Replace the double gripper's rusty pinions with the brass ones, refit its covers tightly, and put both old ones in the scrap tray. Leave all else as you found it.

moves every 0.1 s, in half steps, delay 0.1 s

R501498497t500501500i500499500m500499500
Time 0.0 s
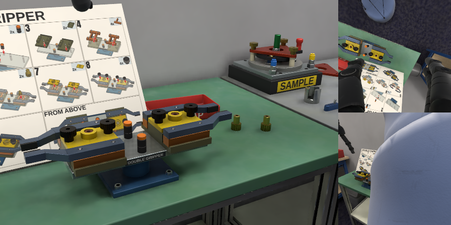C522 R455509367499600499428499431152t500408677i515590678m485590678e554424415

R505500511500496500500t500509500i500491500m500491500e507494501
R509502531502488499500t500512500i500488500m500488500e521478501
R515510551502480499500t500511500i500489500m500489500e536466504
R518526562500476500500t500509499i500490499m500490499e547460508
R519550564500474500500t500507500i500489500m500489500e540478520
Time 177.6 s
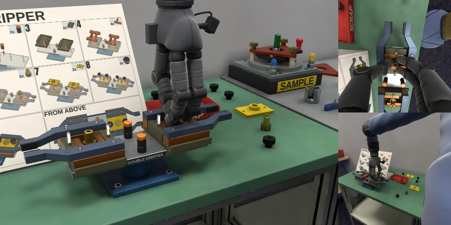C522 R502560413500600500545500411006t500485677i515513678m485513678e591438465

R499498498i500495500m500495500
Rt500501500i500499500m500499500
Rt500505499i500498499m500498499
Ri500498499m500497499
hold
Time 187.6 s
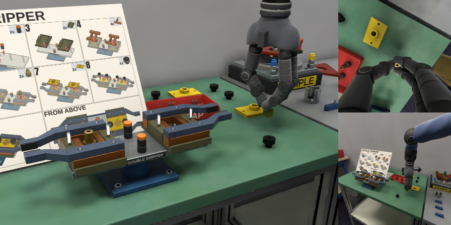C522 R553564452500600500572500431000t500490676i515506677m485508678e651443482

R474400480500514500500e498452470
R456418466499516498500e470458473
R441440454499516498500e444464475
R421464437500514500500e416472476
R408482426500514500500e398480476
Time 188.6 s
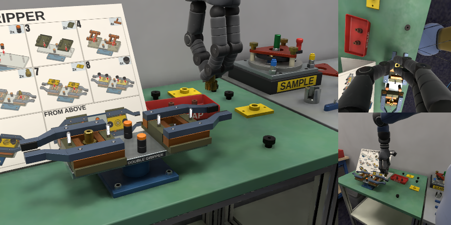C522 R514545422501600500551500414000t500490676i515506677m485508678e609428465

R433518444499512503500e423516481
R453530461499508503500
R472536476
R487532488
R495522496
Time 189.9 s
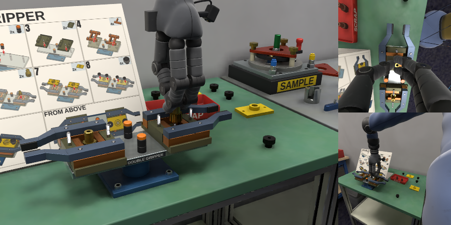C522 R502555413500600500545500411000t500490676i515506677m485508678e593434463

hold
R501500497502500499500
R501502497
R499504498
R499506498
R501508497
R501508497
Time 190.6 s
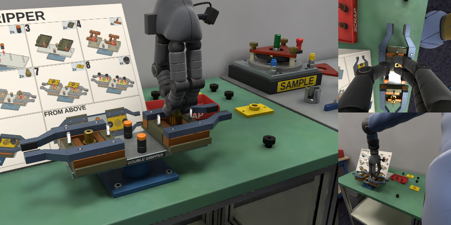C522 R502557413500600500545500411000t500490676i515506677m485508678e592435463

R499508498
R501498497
hold
hold
hold
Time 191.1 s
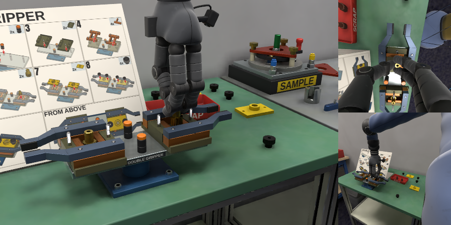C522 R502558413500600500545500411000t500491676i515505677m485507677e592435463

R500496496
hold
hold
R500494496
R500492496
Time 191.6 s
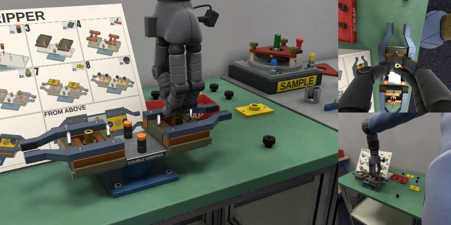C522 R502557413500600500545500411000t500491676i515505677m485507677e592435463

R498492496
R498496496
R498502496
R501506497
R501508497
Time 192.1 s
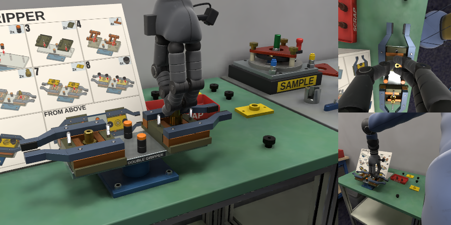C522 R502557413500600500545500411000t500491676i515505677m485507677e591435463

R500508500
R501498497
hold
hold
hold
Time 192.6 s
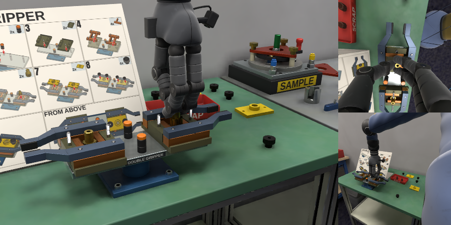C522 R502558413500600500545500411000t500491676i515505677m485507677e591435463

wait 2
Rt500502499i500499500
R501494497
R502490499499502503500
R502490499
R502494499
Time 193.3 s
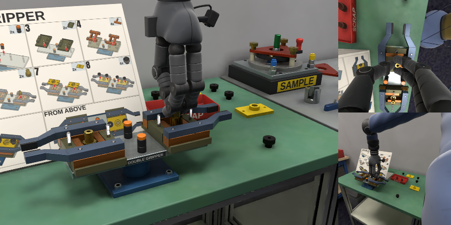C522 R502557413499600500544500410000t500491676i515506677m485507677e593435464

R501498497
R498504496
R499508498
R499508498
R501498497
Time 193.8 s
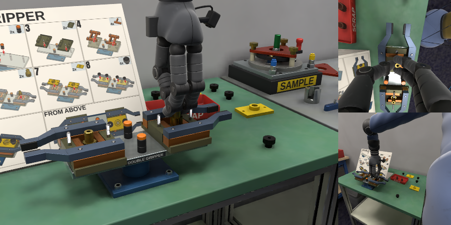C522 R502558413499600500544500410000t500491676i515505677m485507677e592436464

hold
R501498497
hold
hold
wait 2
R500494496502498499500
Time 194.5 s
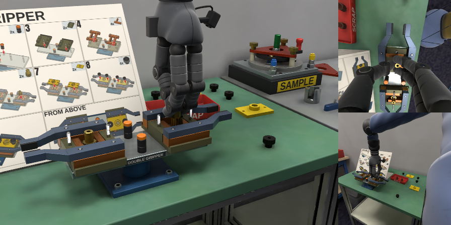C522 R502558413499600500544500410000t500491676i515505677m485507677e593436464

R502490495
hold
R500496496
R498502496
R498506496
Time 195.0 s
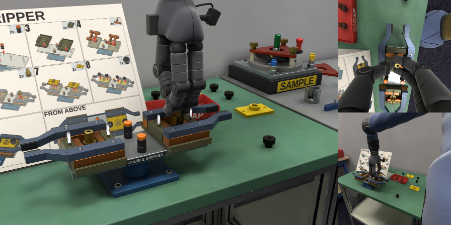C522 R502557413500600500545500411000t500491676i515505677m485507677e592435464

R499508498
R500508500
R501496497t500503499i500499500
hold
hold
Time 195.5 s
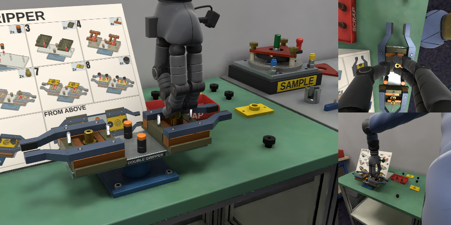C522 R502558413500600500545500411000t500491676i515505677m485507677e592436464

hold
hold
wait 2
R499492498501500497500
R498490501
hold
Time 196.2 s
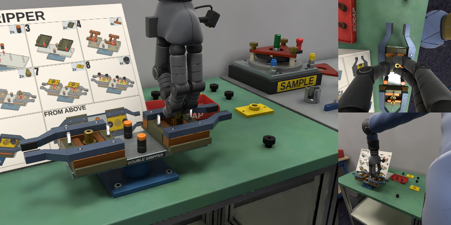C522 R502557413501600500545500411000t500491676i515505677m485507677e591435463

R501500497
R501504497
R499506498
R498508496
R501498497
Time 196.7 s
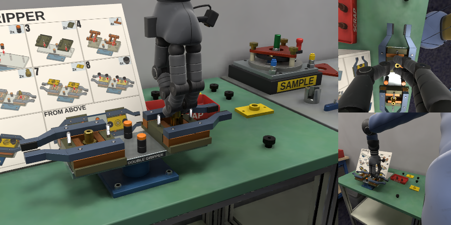C522 R502558413501600500545500411000t500491676i515505677m485507677e591436463

R501496497
hold
hold
hold
hold
R501496497
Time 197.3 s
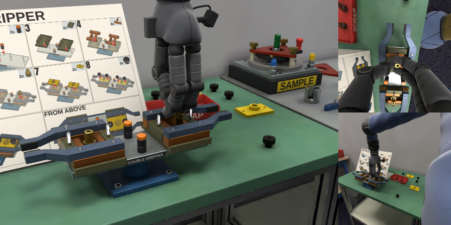C522 R502558413501600500545500411000t500491676i515505677m485507677e591436463

R501488497499500503500
R501482497
R501486497
hold
hold
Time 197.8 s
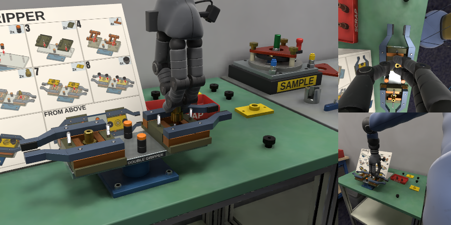C522 R502555413500600500545500411000t500491676i515505677m485507677e593435464

hold
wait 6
R500500496
R500502496
R501504497
R501506497
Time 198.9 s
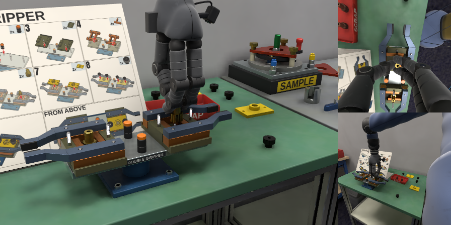C522 R502556413500600500545500411000t500491676i515505677m485507677e593436464

R501508497
R499508498
R499506498
R501498497
R501496497
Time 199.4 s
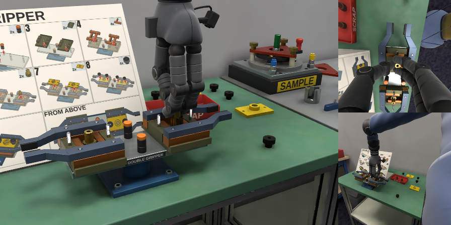C522 R502558413500600500545500411000t500491676i515504677m485507677e592437464

hold
hold
hold
hold
R498496496
R496492497
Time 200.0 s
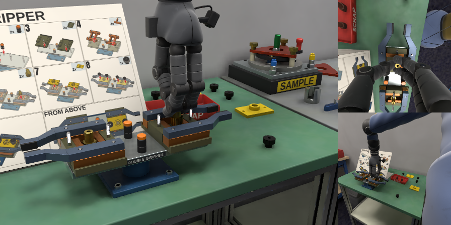C522 R502558413500600500545500411000t500491676i515505677m485507677e592437464

R496490497499502498500
R496492497
R498498496500500500500
R499502498
R501506497
